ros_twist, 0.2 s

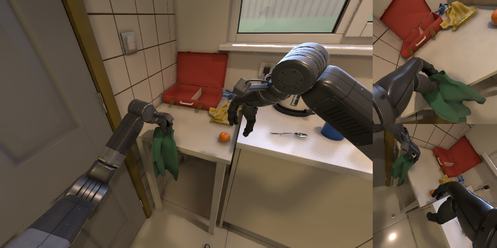R 541 -6 1051, 0 0 -100, 82 57 0, 46, tips 15 17 124, 24 77 125, 6 78 125, -10 40 66, -21 39 60. L 660 306 879, 10 -1 -100, -99 9 -10, 0, tips 16 -41 123, 24 -56 125, 5 -55 124, -10 -43 56, -22 -42 51. Base. Head 17 29. Camera 135 28 1329, 78 26 -57, 30 -95 -3

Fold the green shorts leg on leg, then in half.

right_twist: {linear: {x: 0.000, y: 0.000, z: 0.000}, angular: {x: 0.00, y: 0.00, z: 0.00}}
right_gripper: {position: 0.046}
right_thumb: {thumb_x: 0.000, thumb_y: 0.000, thumb_z: 0.000}
right_index: {index_x: 0.000, index_y: 0.000, index_z: 0.000}
right_middle: {middle_x: 0.000, middle_y: 0.000, middle_z: 0.000}
right_ring: {ring_x: 0.000, ring_y: 0.000, ring_z: 0.000}
right_little: {little_x: 0.000, little_y: 0.000, little_z: 0.000}
left_twist: {linear: {x: 0.057, y: -0.006, z: 0.002}, angular: {x: 0.00, y: 0.00, z: 0.00}}
left_gripper: {position: 0.000}
left_thumb: {thumb_x: 0.000, thumb_y: 0.000, thumb_z: 0.000}
left_index: {index_x: 0.000, index_y: 0.000, index_z: 0.000}
left_middle: {middle_x: 0.000, middle_y: 0.000, middle_z: 0.000}
left_ring: {ring_x: 0.000, ring_y: 0.000, ring_z: 0.000}
left_little: {little_x: 0.000, little_y: 0.000, little_z: 0.000}
cmd_vel: {linear: {x: 0.000, y: 0.000}, angular: {z: 0.00}}
head: {pan: 0.00, tilt: 0.00}
